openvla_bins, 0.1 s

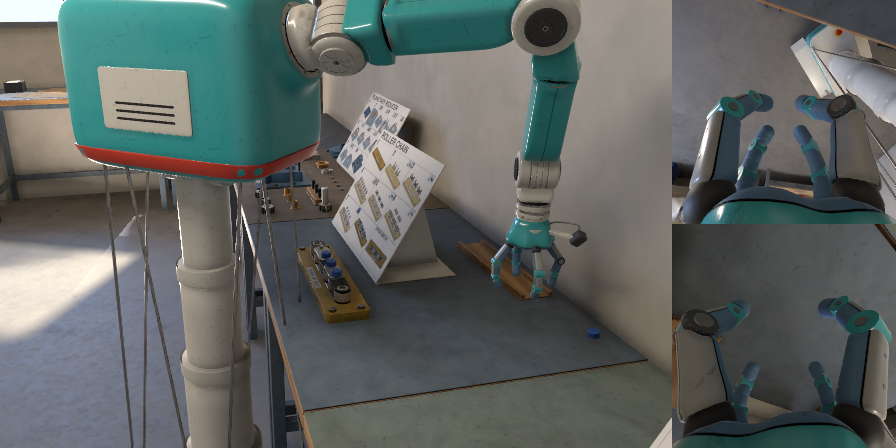R 353 107 1154, 1 95 33, -100 2 -5, 84, tips 0 -49 123, 49 0 123, 0 49 123, -49 0 123. L -317 -84 1594, 0 94 33, 96 9 -27, 34, tips 0 23 123, 23 0 123, 0 -24 123, -24 0 123. Base. Camera 597, -1 -94 -34

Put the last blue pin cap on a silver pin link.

145 136 126 128 145 135 171 128 128 128 128 128 128 128 128 128 128 128 128 128 128 128 128 128 128 69 128 128 128 128 128 128 128 128 128 128 128 128 128 128 128
